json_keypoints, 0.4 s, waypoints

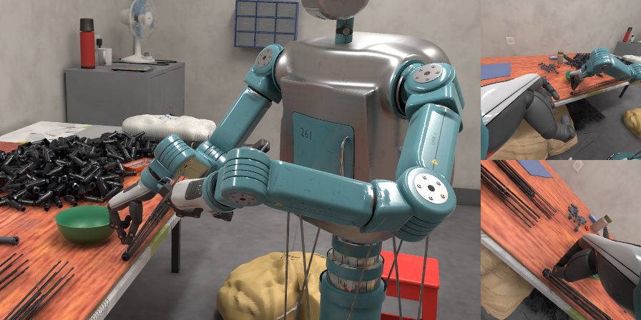R 557 -171 51, 0 0 -100, 74 -68 0, 0, tips 15 42 124, 17 50 125, 6 44 73. L 532 102 193, -52 -48 -71, -65 76 -3, 24, tips 16 -20 107, 16 -75 108, 6 -43 74. Camera 1037 902 553, -57 -78 -26, -81 58 4
{"right": {"points": [556.7, -171.0, 170.8, 549.9, -164.2, 50.7, 564.6, -177.7, 50.8], "thumb": [15.3, 42.0, 124.1], "index": [16.8, 49.9, 125.2], "middle": [6.4, 43.8, 72.9]}, "left": {"points": [593.6, 159.2, 278.3, 517.1, 119.0, 192.1, 546.0, 85.3, 193.6], "thumb": [16.4, -19.5, 106.7], "index": [16.4, -74.6, 107.6], "middle": [6.3, -43.4, 73.9]}}

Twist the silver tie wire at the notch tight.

{"right": {"points": [557.4, -171.2, 170.6, 548.9, -165.4, 50.6, 565.4, -176.7, 50.6], "thumb": [15.2, 48.0, 123.2], "index": [17.2, 44.4, 123.3], "middle": [6.4, 43.9, 69.0]}, "left": {"points": [593.6, 159.3, 278.3, 517.0, 119.2, 192.1, 546.2, 85.2, 193.6], "thumb": [16.3, -19.5, 106.7], "index": [16.1, -74.1, 107.5], "middle": [6.3, -43.4, 74.0]}}
